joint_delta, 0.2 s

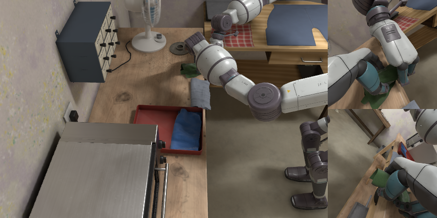R joints 84 61 -72 104 95 -50 -64, 690 -237 818, 28 -2 -96, 0 100 -2, 17, tips 22 36 152, 30 69 152, 6 78 155. L joints 95 7 -76 69 86 -62 -35, 756 -235 846, -1 1 -100, -1 100 1, 52, tips 21 -20 153, 30 -92 154, 6 -93 154. Torso joints 437. Base. Camera 791 1004 1855, 9 -67 -74, -100 -9 -4

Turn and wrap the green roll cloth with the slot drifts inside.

R499501502500505501498485t501513497i500497499m500490497 L498499501497502501497485t501488499i499507499m499505499 B500500500
